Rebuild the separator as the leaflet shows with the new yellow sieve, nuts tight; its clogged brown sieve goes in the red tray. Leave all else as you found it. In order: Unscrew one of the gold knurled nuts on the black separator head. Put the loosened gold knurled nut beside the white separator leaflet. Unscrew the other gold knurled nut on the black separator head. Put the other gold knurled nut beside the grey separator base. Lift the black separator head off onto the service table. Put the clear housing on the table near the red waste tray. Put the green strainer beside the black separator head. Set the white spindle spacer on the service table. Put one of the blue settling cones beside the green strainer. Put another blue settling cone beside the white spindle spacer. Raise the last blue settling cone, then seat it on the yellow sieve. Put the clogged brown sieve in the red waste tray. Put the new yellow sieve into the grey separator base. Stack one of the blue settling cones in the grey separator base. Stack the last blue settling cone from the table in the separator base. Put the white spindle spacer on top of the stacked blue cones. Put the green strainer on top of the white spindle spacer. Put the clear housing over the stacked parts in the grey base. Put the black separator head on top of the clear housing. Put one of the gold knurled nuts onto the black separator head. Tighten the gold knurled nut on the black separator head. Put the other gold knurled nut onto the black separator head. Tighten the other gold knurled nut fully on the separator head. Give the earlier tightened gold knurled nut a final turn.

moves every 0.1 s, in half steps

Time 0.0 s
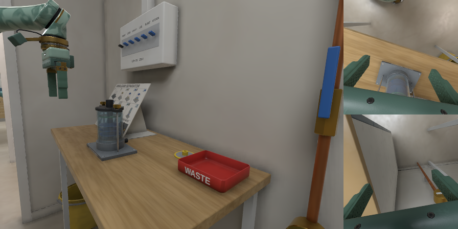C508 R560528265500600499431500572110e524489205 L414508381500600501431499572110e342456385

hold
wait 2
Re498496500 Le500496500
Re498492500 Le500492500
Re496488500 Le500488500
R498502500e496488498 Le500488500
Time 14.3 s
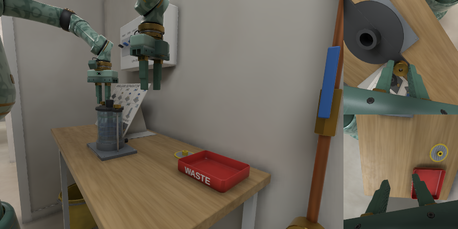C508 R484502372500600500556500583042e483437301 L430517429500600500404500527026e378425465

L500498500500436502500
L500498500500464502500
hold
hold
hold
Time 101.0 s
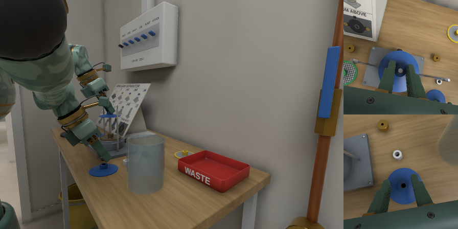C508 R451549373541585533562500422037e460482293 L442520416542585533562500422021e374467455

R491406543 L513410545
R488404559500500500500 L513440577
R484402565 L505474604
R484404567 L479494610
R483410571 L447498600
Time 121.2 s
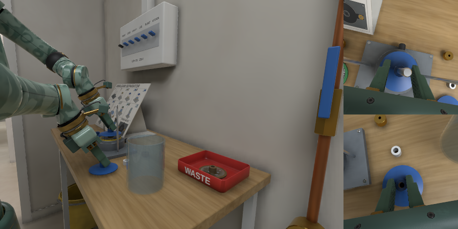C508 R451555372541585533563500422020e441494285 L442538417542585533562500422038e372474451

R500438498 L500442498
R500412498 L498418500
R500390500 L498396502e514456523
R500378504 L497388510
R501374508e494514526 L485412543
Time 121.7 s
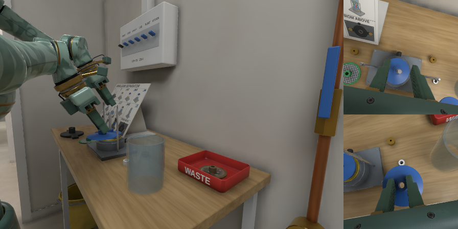C508 R451528372541585533563500422020e443492283 L442514418542585533562499422038e374465456

R501376518 L471448580
R503382538 L459484603
R504392560 L453510611
R504428588 L447538602
R498464612 L442556590
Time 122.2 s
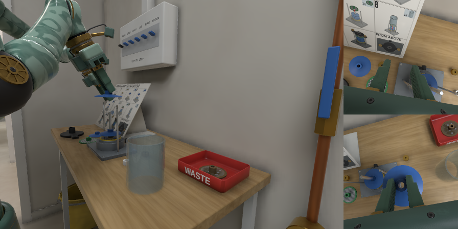C508 R452503388541585533562500422020e437500309 L430515445541585533562500422038e354459471

R478484622 L441572576
R460496619 L440582564
R453520603 L438588556
R456544583 L438586554
R473558550 L445580548
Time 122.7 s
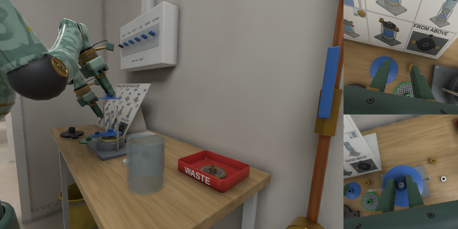C508 R442509415542585532562499422020e435496335 L414538462541585533562500422038e333462474

R489558521 L457572539
R498544504 L474554524
R500528500 L489536509
R500514498 L496518502
R500504498
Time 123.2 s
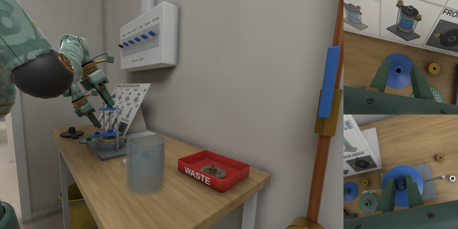C508 R442517416541585533562500422020e439495333 L409549466541585533562500422038e328465472

hold
hold
hold
R500508500 L500502498
R500514500 L500506498
R502518500 L500512500
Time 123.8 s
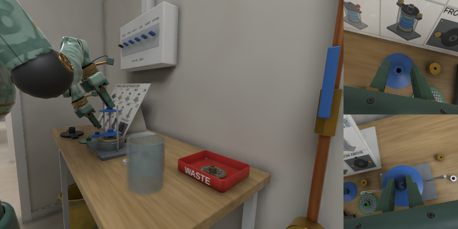C508 R442519416541585533562500422020e439495332 L409550466541585533562500422038e328466472

R500524500 L500516500
R500538500 L500520498
R500552500 L500520498
R500556500 L500516500
R500554500 L500512502
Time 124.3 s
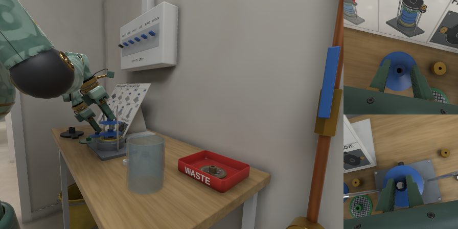C508 R442532416542585533562500422020e441494330 L409555466541585533562500422038e330468471

R500540500 L500510500
R500526500 L500508500
hold
R500502500500500500517 L500500498500500500462
hold
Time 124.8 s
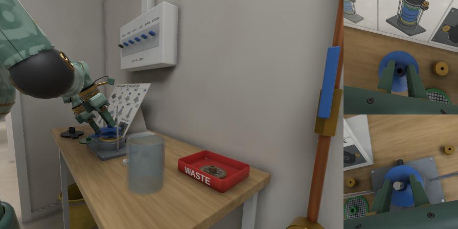C508 R442536416541585533562500422032e441495329 L409556466541585533562500422023e330469470

L500500500
R498500500
R498498500 L500498500
R500486500 L500486500
R500466500 L500468500
R500434500 L500436500
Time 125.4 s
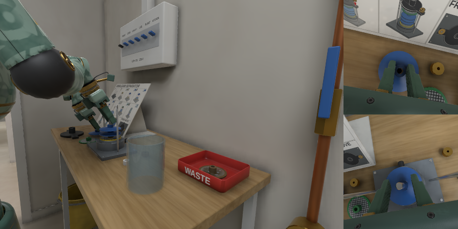C508 R442531416541585533562500422037e441494330 L409551466541585533562500422021e329467471

R500408496 L502408498
R497396480 L513392491
R499404458 L529386484500500500500e513454521
R513458425 L552390472
R526522404 L574404463
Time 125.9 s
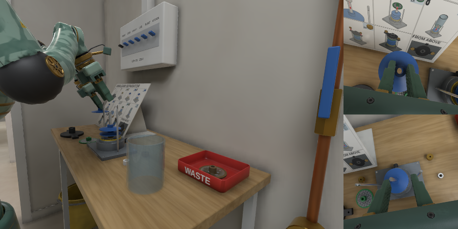C508 R442512407541585533563500422037e438497326 L415526463542585533562500422021e331457476

R544568409 L591420452
R559588428 L597432447
R566598443500500500500 L592442436
R565598452 L579452421
R561592456 L549470398
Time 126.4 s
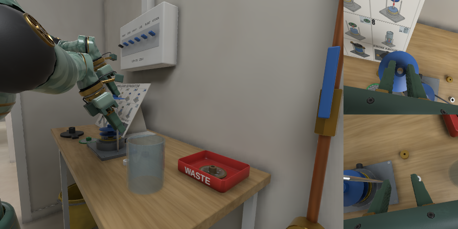C508 R459537387542585533562500422037e451491300 L440507444541585533563500422021e358455472

R552584462 L524488382
R530564476 L510502377
R513542489 L504512385
R502520498 L501530422
L501546460
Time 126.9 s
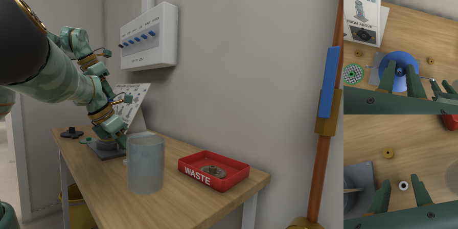C508 R465550383541585533562500422037e453489295 L442510418542584534563500422021e376460458

L499542486
L498526496
L498512498
hold
hold
hold
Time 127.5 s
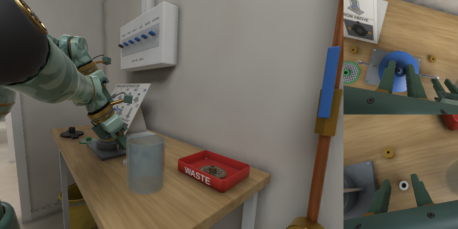C508 R465550383541585533562500422037e453489295 L442517416542585533562500422021e376463456

R500506498 L500506502
R500514498 L500514502500500502500
R500524498 L500524500
R500530498 L500530498
R498530498 L500542500
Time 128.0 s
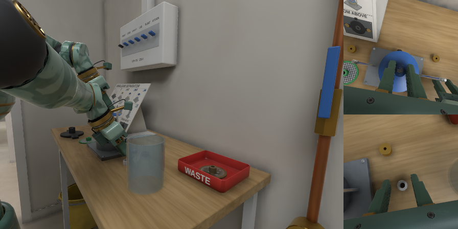C508 R465555383541585533562500422037e452490295 L442523417541585533563500422021e376465455

R498522500 L500550500
R500516500 L500542500
R502512500 L500528500
R500506500
R500502500500500500462 L500504500500500500517
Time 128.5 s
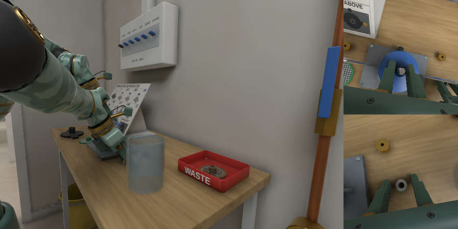C508 R465559383541585533563500422037e451490296 L442531417541585533562500422021e375469453

hold
hold
hold
L498496500
L498486500
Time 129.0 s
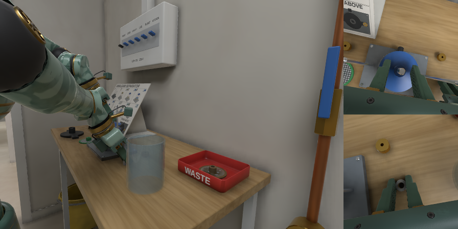C508 R465559383541585533563500422018e451490296 L442531417541585533562500422038e375469453

R498496500 L500468500
R498484498 L500440500
R498468500 L494416500
R490440507 L466414502
R479416513 L436432506
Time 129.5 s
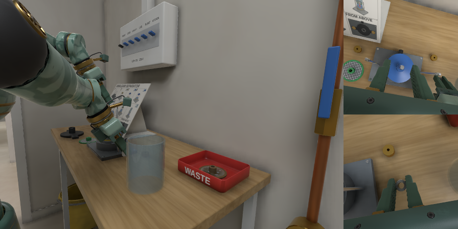C508 R463549384541585533563500422018e452489295 L438513417541585533562500422038e375463458

R460402527 L415484522
R443398540e479524544 L406536538
R437396544e466532560 L417572554
R435396546 L438588560
R440400556 L450594564e423510523
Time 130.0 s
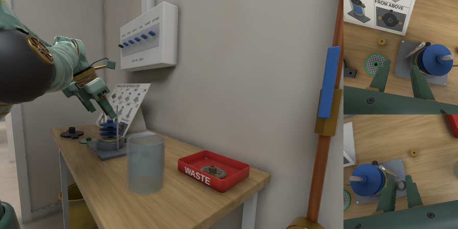C508 R448522395541585533563500422018e446495307 L418527429541585533563500422038e355465468

R446410568 L456596563e433504519
R462436589 L462590559
R479470600 L467580548
R493510573 L480560529
R498540536 L491538513
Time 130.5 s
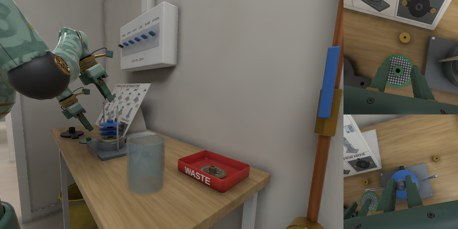C508 R441514415542585532562499422018e437495333 L410547442541585533562501422038e342468470

R501542510 L500516500
R500528500
R500514498
hold
hold
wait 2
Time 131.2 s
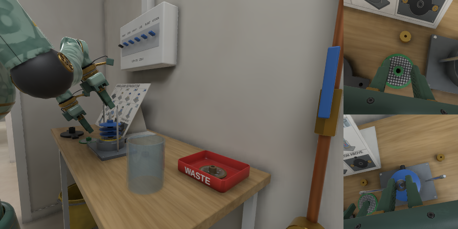C508 R442519416541585533562500422018e439495332 L410549442541585533562500422038e342468469

R500506500
R500514500
R500516500
R500514500
R500508498
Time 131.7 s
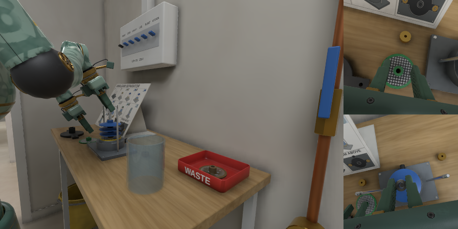C508 R442522416542585533562500422018e440494331 L410549442541585533562500422038e342468469

hold
hold
R500500500
L498502500
R500506500 L498510500
R500514500 L500520500500500498500
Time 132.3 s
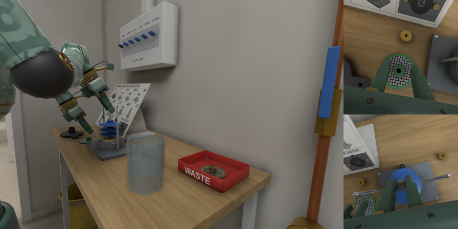C508 R442523416541585533562500422018e440494331 L409550442541585533562500422038e342469469

R500522500 L500528498
R498526500 L500532500
R498522498 L500528500
R500516498 L500520498
hold
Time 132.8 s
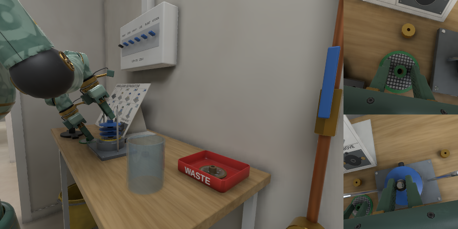C508 R442530416542585533562500422018e441494330 L410557442542585533562500422038e343472467

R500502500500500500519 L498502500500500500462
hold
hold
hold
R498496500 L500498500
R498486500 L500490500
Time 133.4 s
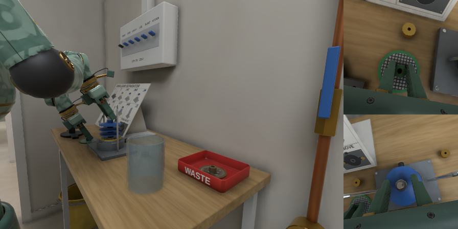C508 R442530416542585533562500422037e441494330 L409557442542585533562500422021e343472467

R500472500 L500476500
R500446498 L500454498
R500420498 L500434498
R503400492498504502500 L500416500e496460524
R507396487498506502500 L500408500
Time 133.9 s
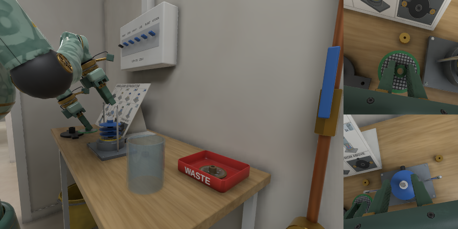C508 R442513415541585533562500421037e437495334 L409543442542585533562500422022e341466471

R507432491e490494529 L500440500
R504476496e539476513 L500478500
R502496498e567462506
Re573452505
Re573444507
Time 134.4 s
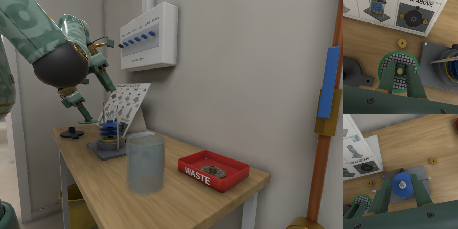C508 R443504414542585532560500420037e446488337 L410535442542585533562500422021e341463473

Re571438509
R500500500e567432514
Re561426516
R505500492498504504540e557420512 L500492500
R527498456493524511540e553430488 L504454496
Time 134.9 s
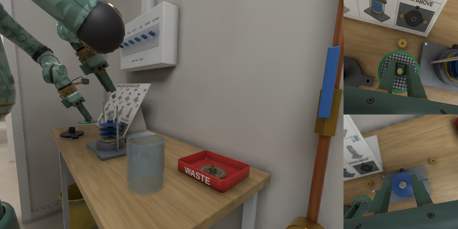C508 R443504414542585531559500419039e464470340 L409535442542585533562500422021e341463473

R555498418489544519540e551450456 L507414491
R565500399490554525539 L519398485
R569500395490558527500 L530402476
R569500395492558527500 L546412465
R567500397496556526500 L559426454
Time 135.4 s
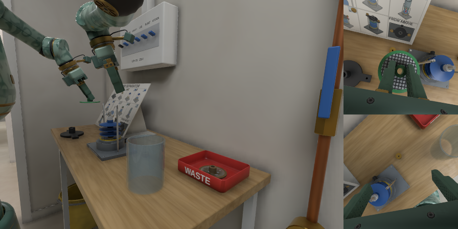C508 R460504389531595506516501401109e476459322 L416511437542585533562500422021e349454475

R565500397498556526500e517480389 L570444445
R565500397500558528500e506482385 L578464439
R565504399504558528500e494488382 L582484436
R566514403506554524500e484494387 L580504436
R555542418505546520500 L563532452
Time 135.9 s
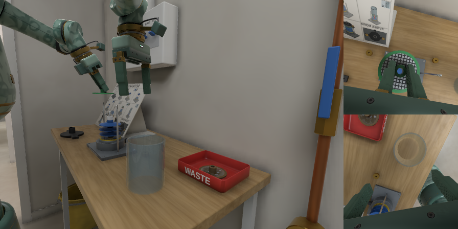C508 R477506362508600498464501407109e477455291 L437504421541585534563500422021e375452463

R542572439507536516500 L540556469
R524586466505520508500 L517558485
R509584487 L504546496
R500564498 L498532502
R498540500500500498500 L498520502
